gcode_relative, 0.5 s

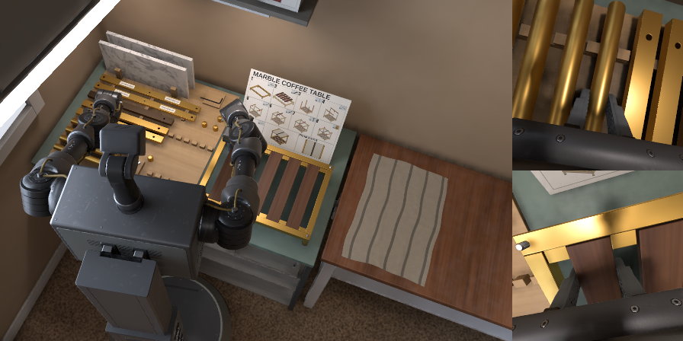R 626 -184 58, 0 1 -100, -20 -98 -1, 49. L 631 393 33, 9 42 -90, 98 -20 0, 25. Base. Camera -461 -337 1849, 49 3 -87, 16 -99 5

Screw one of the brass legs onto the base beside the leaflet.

T1 G91 G1 X-0.8 Y-0.1 Z0.9 A0.0 B0.0 C0.0 S62.3
T2 G91 G1 X0.1 Y-1.0 Z23.3 A0.0 B0.0 C0.0 S0.2
